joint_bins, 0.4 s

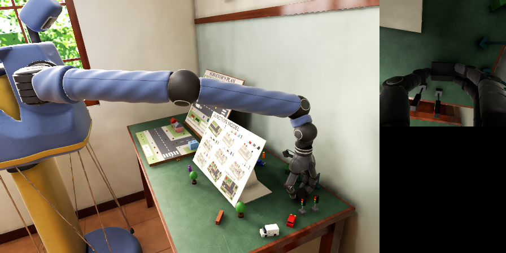R joints 89 31 -128 32 -67 31 86, 980 -624 41, 0 0 -100, 98 20 0, 50, tips 0 -36 176, 15 36 178, -15 36 178. Torso joints 764. Base. Camera 384 -1256 702, 23 89 -39, 95 -29 -10

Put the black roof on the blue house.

162 139 120 182 121 119 105 59 128 128 128 128 128 128 128 128 128 129 128 128 128
